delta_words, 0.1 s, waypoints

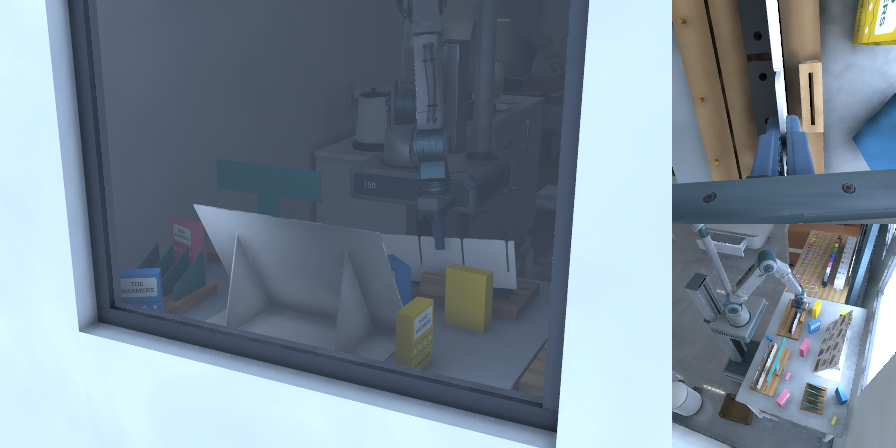R 228 592 1810, 12 99 2, -47 7 -88, 4. Base. Camera 1507, 0 29 96, 100 1 0

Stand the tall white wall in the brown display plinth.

R down 4 tipnear 1 close 4 B500500501
